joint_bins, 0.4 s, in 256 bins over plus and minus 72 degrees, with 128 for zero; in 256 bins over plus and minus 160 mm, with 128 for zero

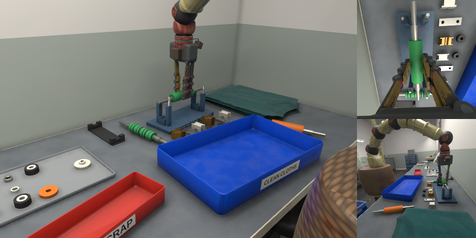R joints 12 52 18 50 0 59 -112, 800 -163 114, 0 0 -100, -98 -17 0, 30. Torso joints 245. Base. Camera 28 470 434, 72 -58 -39, -62 -79 2

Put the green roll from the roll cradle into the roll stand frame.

128 133 129 126 128 123 128 40 128 128 128 128
